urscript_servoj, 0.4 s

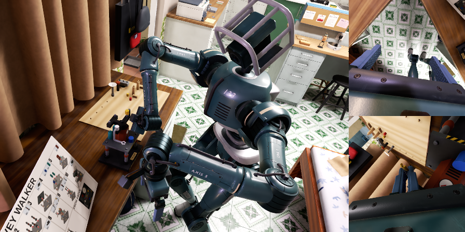R joints 112 0 -133 99 97 -102 -71, 417 -170 185, 12 -82 -55, 44 54 -71, 6. L joints 106 53 -94 89 99 -98 36, 496 309 292, 0 0 -100, 0 -100 0, 110. Torso joints 375. Base. Camera 672 685 930, -37 -69 -62, -92 37 15
servoj([1.9466, 0.0074, -2.3263, 1.7344, 1.6971, -1.7728, -1.2378]) # right
rq_move(240) # right
servoj([1.8423, 0.9336, -1.6442, 1.5503, 1.7303, -1.7187, 0.6235]) # left
rq_move(0) # left
set_torso([0.375])
set_base([0.000, 0.000, 0.0000])

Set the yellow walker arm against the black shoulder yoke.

servoj([1.9304, -0.0033, -2.3323, 1.7161, 1.6967, -1.7768, -1.2309]) # right
rq_move(255) # right
set_base([0.000, 0.000, 0.0001])
